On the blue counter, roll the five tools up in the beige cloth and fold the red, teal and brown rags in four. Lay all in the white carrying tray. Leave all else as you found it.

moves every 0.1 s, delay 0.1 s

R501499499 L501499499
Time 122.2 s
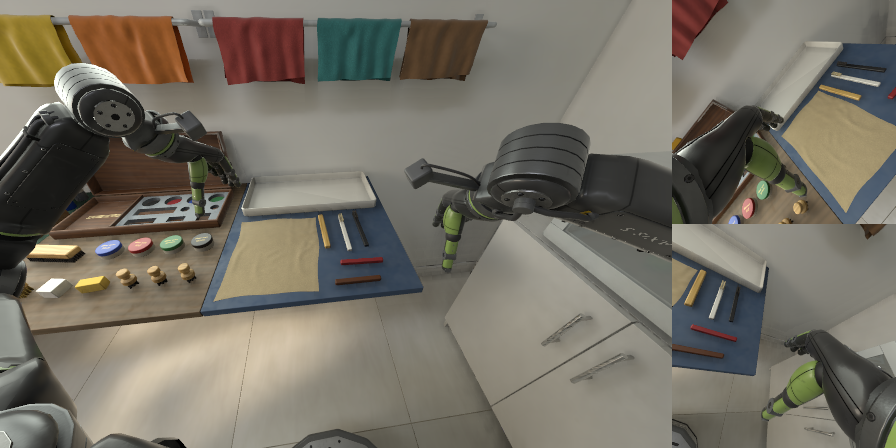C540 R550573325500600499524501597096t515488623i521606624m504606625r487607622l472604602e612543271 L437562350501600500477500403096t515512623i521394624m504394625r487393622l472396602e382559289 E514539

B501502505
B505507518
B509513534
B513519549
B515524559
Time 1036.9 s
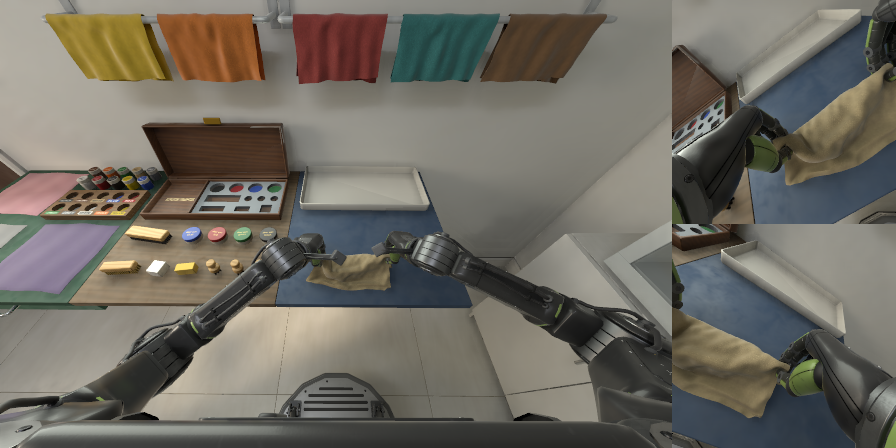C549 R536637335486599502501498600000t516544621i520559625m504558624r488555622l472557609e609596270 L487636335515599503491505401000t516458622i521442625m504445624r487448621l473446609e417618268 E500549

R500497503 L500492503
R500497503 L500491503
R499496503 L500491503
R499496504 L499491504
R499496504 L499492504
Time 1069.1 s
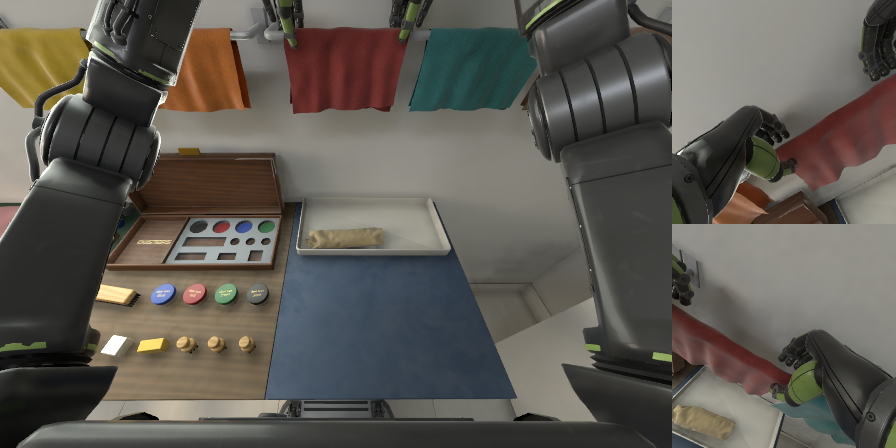C549 R529519386484599505494494600037t515521624i521572626m504573625r487573622l472576610e562522306 L480518383512593534495535406034t515478624i521429625m504428625r487428621l472426610e430535309 E500549

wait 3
R500499497 L501499498
hold
hold
L500499498
hold
Ri500499500r500499500l500499500
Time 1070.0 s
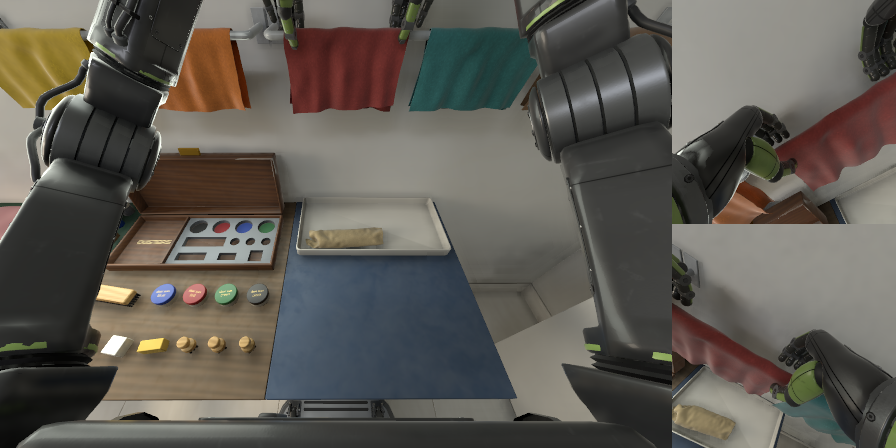C549 R529519386484599505494494600037t515521624i521572626m504573625r487573622l472576610e563522306 L480518383512593534495535406034t515478624i521429625m504428625r487428621l472426610e430535309 E500549

R500496497t500501500m500499500
R500493497m500501500l500498500
R499492497t500505499i500497499m500499500
R499493497t500501500i500499500
R500494499
R500496501i500501500
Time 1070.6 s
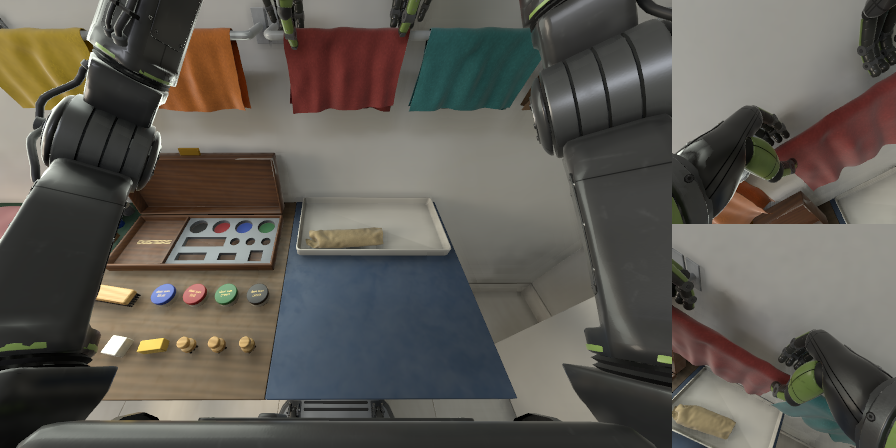C549 R529517386484599505494494600032t515524624i521570625m504572625r487572622l472574610e561520306 L480518383512593534495535406034t515478624i521429625m504428625r487428621l472426610e430535309 E500549

R500498502
R500499502
hold
R500501498
R500502497
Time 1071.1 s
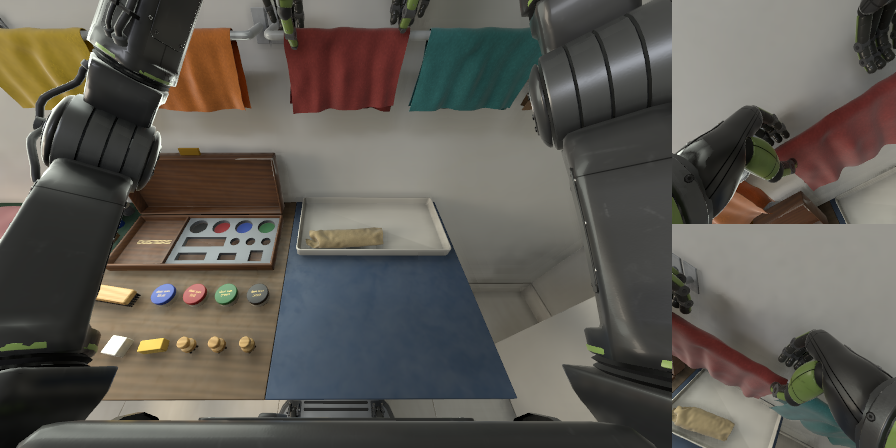C549 R529516387484599505494494600034t515522624i521571625m504571625r487572622l472574610e558517305 L480518383512593534495535406034t515478624i521429625m504428625r487428621l472426610e430535309 E500549

R500504496
R501504496
R501504497
R500504497
R499503497i500501500r500499500l501499500 Lr500501500l500501500
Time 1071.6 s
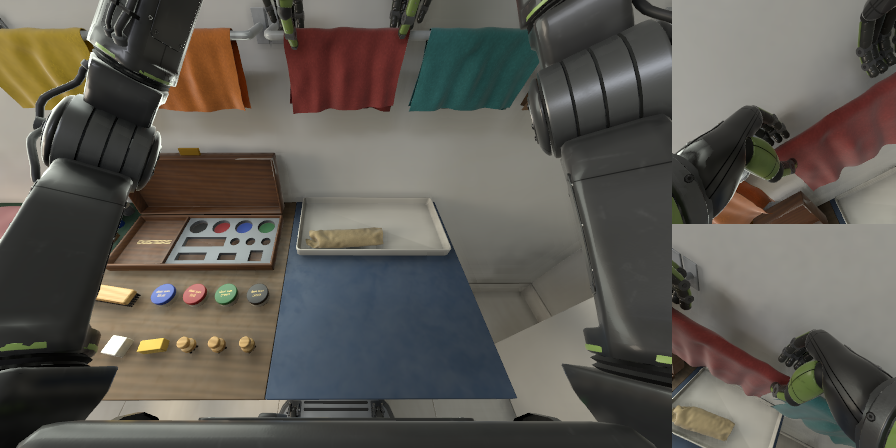C549 R529518387484599506495494600034t515522624i521571625m504571625r487572622l472574610e561520306 L480518383512593534495535406034t515478624i521429625m504428625r487428621l472426610e430535309 E500549

R500501497t500505499i500499500m500499500 Lt501496500i500502500m500501500
R500500496t500503500i500497500m500497500r500496500l500497500 Lt500497500i500503500m500503500r500503500l500503500
R500500495t500503500i500499500m500499500 Li500501500m500501500r500503500
R500499495i500498500m500497500r500496500l500498500 Lt500498500i500503500m500503500r500503500l500503500
R500499495t500503500i500496500m500496500r500497500l500497500 Lt500499500i500501500m500501500r500504500l500504500
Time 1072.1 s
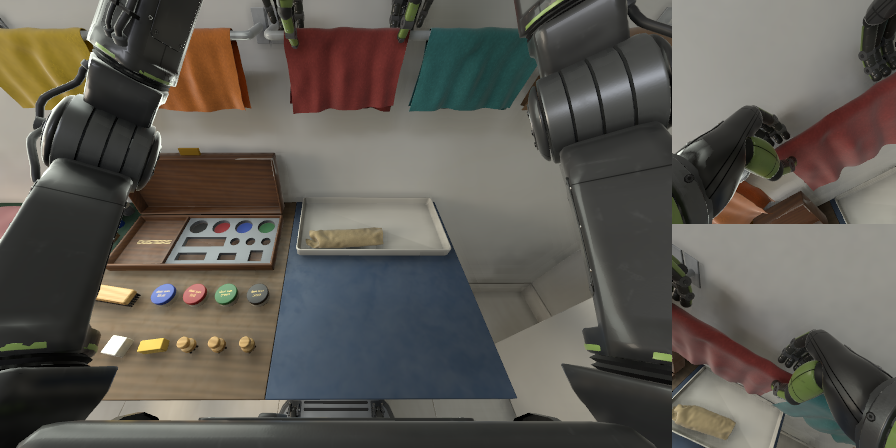C549 R529519386484599505495494600029t515526624i521569625m504569625r487569622l472571610e563522307 L480518383512593534495535406029t515475624i521431625m504430625r487431621l472429610e430535309 E500549

R500499495t500504500m500495500r500496500l500495500 Lt500495499i500503499r500505500l500505500
R500499495i500496500m500496500 Lt500496500i500504500m500505500
R501499495i500499500m500499500
Rt500506498i500497499m500499499r500496500l500496500 Lt500502501i500498501m499500500r500502500l500502500
Rt500501500i500499500m500499500r500496500l500496500 Lt500496499i500501499m500501499r500503500l500504500
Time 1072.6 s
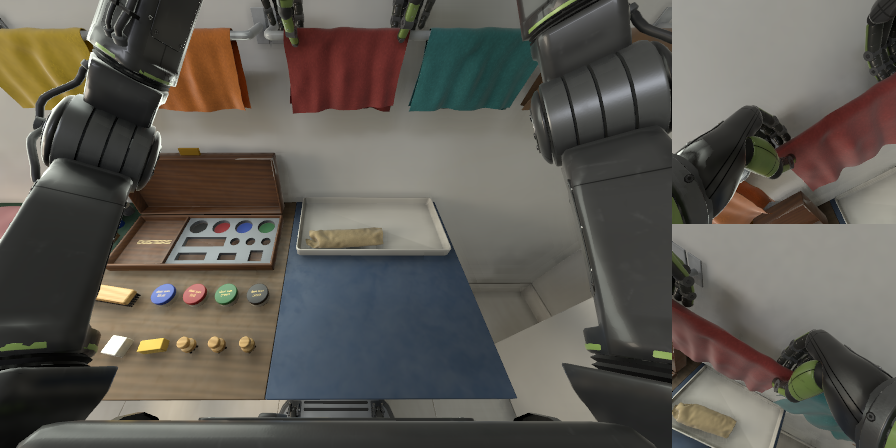C549 R529519384484599506494493600021t515530624i521565625m504565625r488564622l472566610e564523307 L480518383512593534495535406020t515470624i521436625m504435625r487436621l472434610e430535309 E500549

Rt500504499i500497499m500498499 Lt500492498i500504499m500502499r500503500
Rt500506498i500495499m500497499r500498499 Lt500497500i500503500m500503500r500503500l500504500
Rt501508498i500494499m500496499r500497499l500499500 Lt500498501i500502501m500503501r500505500l500506500
Lt500497501i500503501m500503501r500505500l500506500
Rr500498499 Lt500495500i500505500m500505500r500505500l500506500
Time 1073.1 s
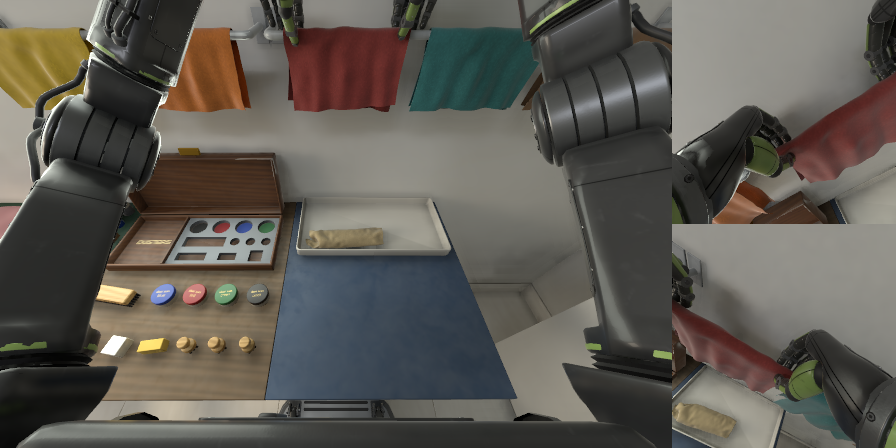C549 R529519384484599505494494600014t515536622i521564625m504564625r487561622l472562610e565524307 L480518383512593534495535406016t515469624i521438625m504437625r487441622l472440610e430535309 E500549

Rt500505499m500496499l501499500 Lt500493500i500506500m500505500r500499500l500506500
Ri499494498 Lt500496499i500508499m500506499r500499499l500506500
Rt500506498l500499500 Li500505499m500507499l500505499
Rm500495499 Lt500494499m500503499r500501500l500502499
Rl500499500 Lt501488497i500507497m501503498l500497500
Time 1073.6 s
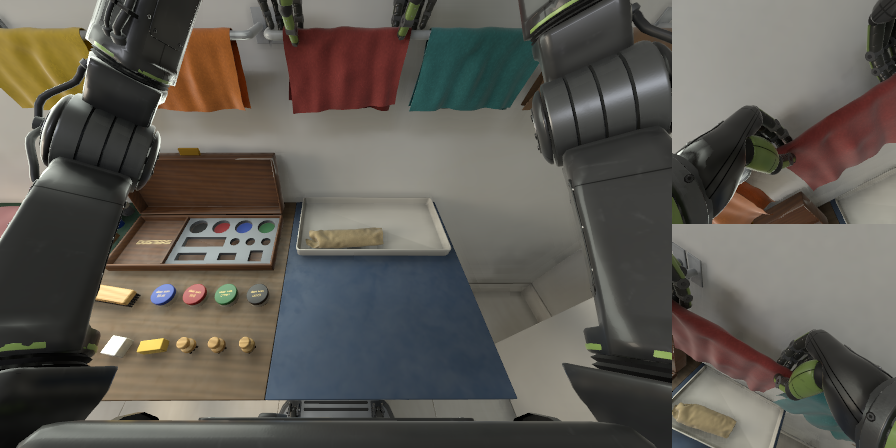C549 R529519384484599506494493600013t516536623i521564625m504564625r487561621l473560610e564523306 L480517383512593534495535406014t515469626i521440627m503441627r487442621l472450610e430535309 E500549

Ri500494499 L500500497t501485497i499508498m501503498
Lt501485496m501504498r500501499
Lt501485496i499510497m500505498r501502499
Lt501484495l500501500
Lt501482495i500511497m500506498r500501500
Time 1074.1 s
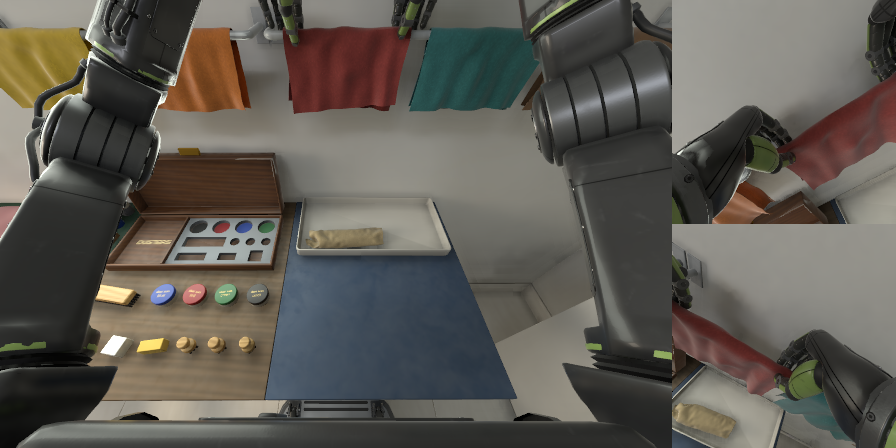C549 R529519384484599506494493600012t516537623i521563625m504564626r487561621l473560610e565523306 L480518383512593534495535406014t515468626i521440627m504440626r487442621l472447610e430535309 E500549

Li500511496
hold
Li499512496r500502499
hold
hold
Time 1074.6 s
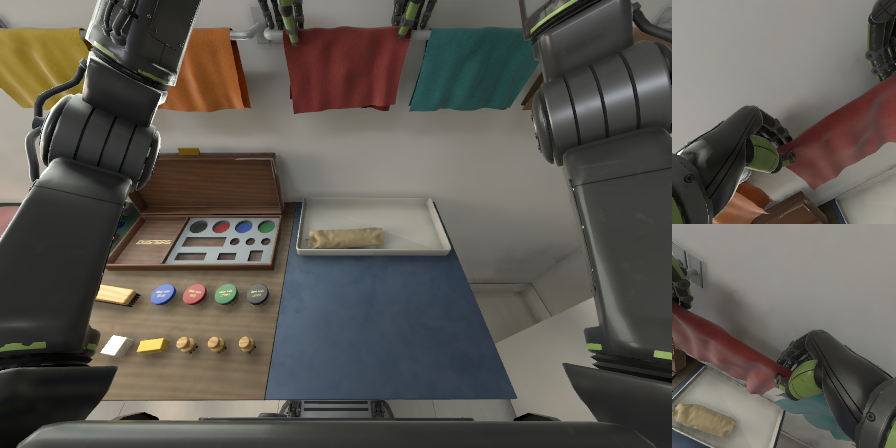C549 R529519384484599506494493600012t516537623i521563625m504564626r487561621l473560610e564523306 L480518383512593534495535406013t515468626i522440627m504440627r487442622l472448610e430535309 E500549

hold
Rr500499500
hold
hold
hold
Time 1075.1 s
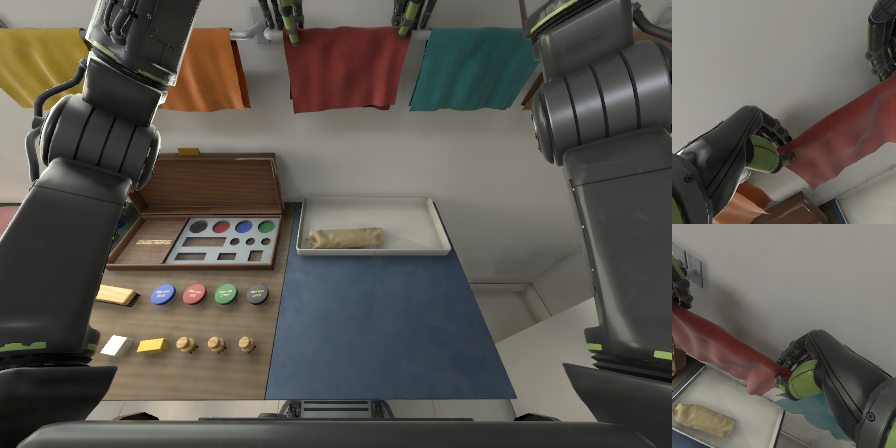C549 R529519384484599506494493600012t516537622i521563626m504564626r487561622l473560610e564523306 L480518383512593534495535406013t515468626i522440627m504440627r487442621l472448610e430535309 E500549

hold
hold
hold
hold
hold
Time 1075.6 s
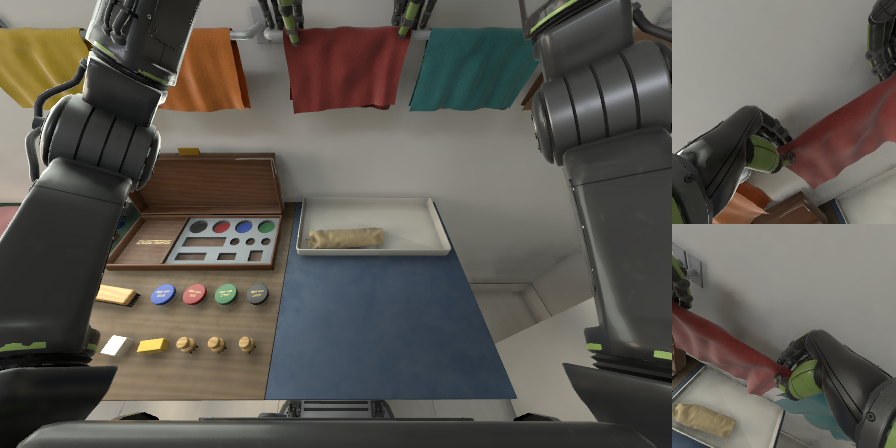C549 R529519384484599506494493600012t516537622i521563625m504564626r487561622l473560610e564523306 L480518383512593534495535406013t515468626i522440627m504440627r487442621l472448610e430535309 E500549

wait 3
R499500498t500505499
R499499499t500499500i500497499m500498499r501501500l500504500
R499498499t499493501i500501499m500501499r500504500l500507500
R500497500t499490502i500505500m500504500r500507500l501507500
R500494501t500491502i500506501m500505500l500507500
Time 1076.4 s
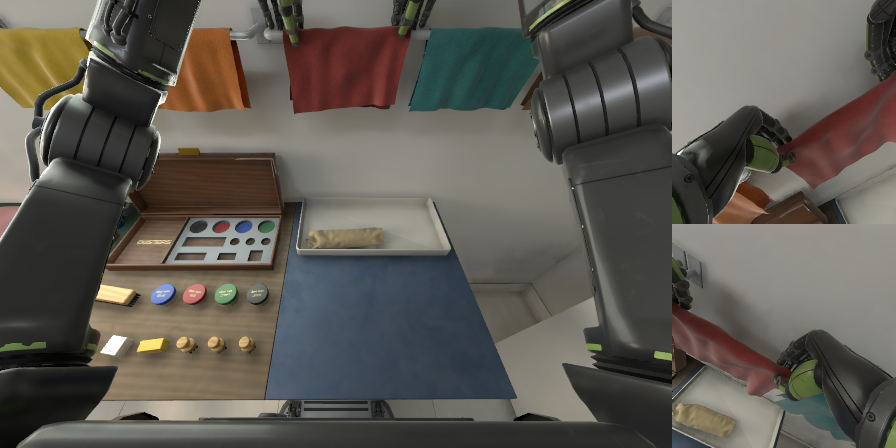C549 R529518384484599505494494600014t515534623i521563625m504564625r488563622l472563610e564523306 L480518383512593534495535406013t515468626i522440627m504440627r487442621l472448610e430535309 E500549

R500493501t500494501r500504500l500505500
R499493502
R500493503
R500496502
R500500502
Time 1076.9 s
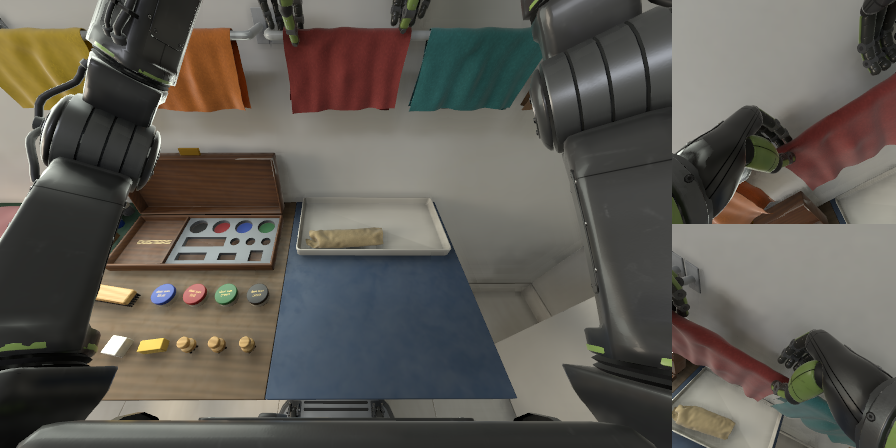C549 R529515387484599505494494600028t515525625i521568626m504569625r487569622l473570610e559518305 L480518383512593534495535406013t515468626i522440627m504439627r487442621l472448610e430535309 E500549

R500502502
R500502501
R500502499
R500502497
R500502495
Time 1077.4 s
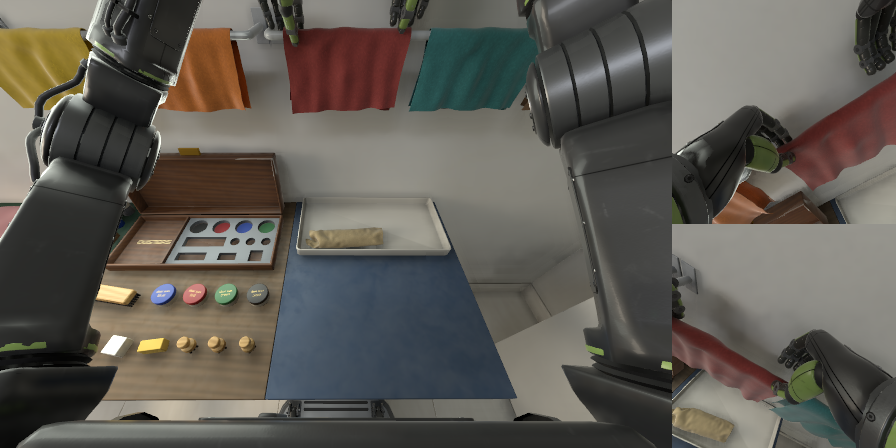C549 R529516388484599505494494600029t515525625i521569626m504569625r487569622l473571610e557517305 L480518383512593534495535406013t515468626i522440627m504439627r487442621l472448610e430535309 E500549

R500503495
R501503496
R501504497
R500504497t500501500
Rt500503500i500498500r500496500l500496500
